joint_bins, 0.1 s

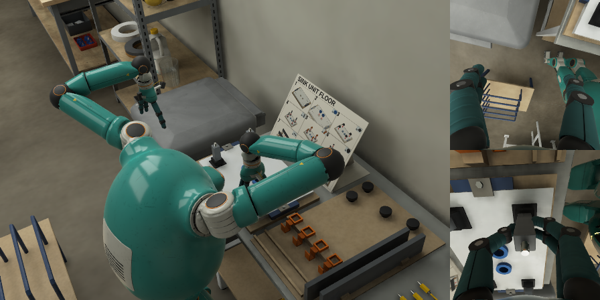R joints 107 48 -85 130 -84 77 113, 298 -56 954, -1 0 -100, -99 17 1, 20, tips 0 -19 145, 12 18 146, -12 18 146. L joints 101 135 -78 131 -66 93 -71, 221 454 1076, 0 0 -100, 0 -100 0, 126, tips 0 75 145, 12 -74 147, -12 -74 147. Torso joints 471. Base. Camera -445 -988 2158, 44 63 -64, 77 -63 -9

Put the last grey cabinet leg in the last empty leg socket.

127 128 127 128 127 128 128 11 128 128 128 128 128 128 128 128 128 128 128 128 128 128 128 128 255 128 128 128 128 128 128 128 128 128 128 128 128 128
